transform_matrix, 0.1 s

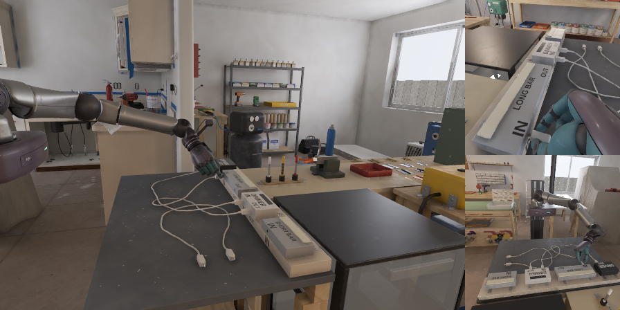R 690 207 51, 56 -2 -83, -4 -100 0, 2, tips 15 35 124, 16 58 125, 7 45 63, -10 43 56, -22 41 51. Base. Camera 449 -810 394, 27 93 -25, 96 -27 3
matrix: 0.825 -0.036 0.565 0.690 -0.031 -0.999 -0.019 0.207 0.565 -0.002 -0.825 0.051; gripper: 0.002; thumb: 0.015 0.035 0.124; index: 0.016 0.058 0.125; middle: 0.007 0.045 0.063; ring: -0.010 0.043 0.056; little: -0.022 0.041 0.051
base: 0.000 0.000 0.000

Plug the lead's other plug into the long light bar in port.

matrix: 0.824 -0.035 0.566 0.690 -0.030 -0.999 -0.018 0.207 0.566 -0.003 -0.824 0.051; gripper: 0.004; thumb: 0.015 0.033 0.124; index: 0.016 0.060 0.125; ring: -0.010 0.042 0.057; little: -0.021 0.041 0.052
